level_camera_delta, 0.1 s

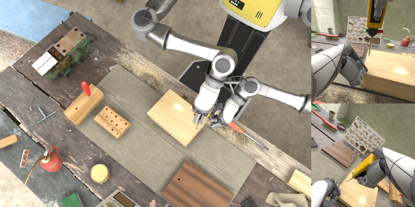R 198 971 378, 1 100 -2, -54 -1 -84, 36, tips 14 25 133, 26 77 135, 7 77 134, -11 47 60. L 243 1126 416, -63 78 5, 19 9 98, 0, tips 22 -48 87, 20 -43 130, 6 -47 81, -11 -43 72. Base. Camera 2055, 2 92 40, 100 -2 0

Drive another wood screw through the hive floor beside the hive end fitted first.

R500500500500500500485t504541484i497478493m499479492r500500500 L500509502500500499500t500500500i499497502m500500500r500500500
